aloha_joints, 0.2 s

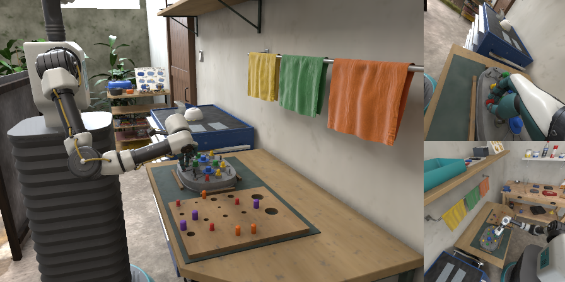R joints 9 29 95 -114 84 118, 408 -185 71, 3 6 -100, 40 92 7, 7, tips 15 34 125, 24 57 126, 6 55 125, -10 41 60, -22 41 54. Torso joints 448. Base. Camera 234 -1315 535, 24 92 -31, 97 -25 -2
[0.154, 0.512, 1.663, -1.991, 1.464, 2.065, 0.07, 0.015, 0.034, 0.125, 0.024, 0.057, 0.126, 0.006, 0.055, 0.125, -0.010, 0.041, 0.060, -0.022, 0.041, 0.054, 0.448, 0.000, 0.000, 0.000]

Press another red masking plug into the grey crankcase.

[0.162, 0.532, 1.685, -1.974, 1.478, 2.092, 0.15, 0.015, 0.029, 0.125, 0.024, 0.062, 0.126, 0.006, 0.061, 0.125, -0.010, 0.042, 0.059, -0.022, 0.041, 0.054, 0.448, 0.000, 0.000, 0.000]
